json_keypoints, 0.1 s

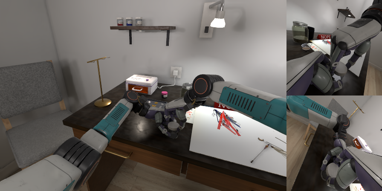R 678 110 56, 0 -1 -100, 43 90 -1, 19, tips 15 19 122, 15 73 123, 7 33 70, -8 29 64, -17 31 56. L 685 110 22, -42 -68 -60, -85 53 0, 16, tips 16 -20 122, 16 -70 123, 7 -33 70, -8 -29 64, -17 -31 57. Camera 182 35 410, 84 35 -42, 38 -93 0
{"right": {"points": [677.8, 111.8, 175.8, 669.8, 92.9, 56.0, 686.3, 127.8, 55.6], "thumb": [14.8, 19.3, 121.9], "index": [15.3, 72.9, 123.0], "middle": [6.7, 32.8, 70.1], "ring": [-7.5, 28.9, 64.0], "little": [-16.9, 31.3, 56.2]}, "left": {"points": [735.9, 191.1, 93.8, 669.8, 119.3, 21.7, 700.4, 100.1, 21.8], "thumb": [16.4, -20.0, 121.9], "index": [16.4, -69.6, 123.0], "middle": [6.6, -32.7, 70.1], "ring": [-8.2, -28.6, 64.3], "little": [-17.1, -31.2, 56.6]}}

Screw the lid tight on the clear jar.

{"right": {"points": [679.3, 111.5, 175.0, 670.8, 101.8, 55.1, 687.3, 118.4, 54.9], "thumb": [16.8, 38.8, 117.0], "index": [17.3, 51.7, 119.0], "middle": [6.6, 32.7, 70.5], "ring": [-7.7, 28.7, 63.6], "little": [-16.4, 31.3, 57.1]}, "left": {"points": [736.2, 193.7, 93.4, 676.9, 117.6, 21.3, 694.6, 106.6, 21.3], "thumb": [19.3, -56.8, 107.1], "index": [21.3, -30.9, 107.9], "middle": [6.6, -32.8, 70.2], "ring": [-8.7, -28.7, 62.6], "little": [-16.4, -31.3, 57.5]}}
